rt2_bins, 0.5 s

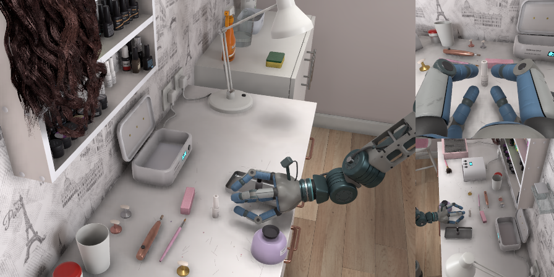R 467 482 814, 50 84 -20, 53 -48 -70, 37, tips 0 -28 157, 28 0 157, 0 28 157, -28 0 157. Camera -322 1008 1612, 74 -40 -54, -48 -88 1

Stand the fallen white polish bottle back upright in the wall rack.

0 136 142 124 128 126 128 186 128 125 128 130 128 128 128 130 128 125 128 128
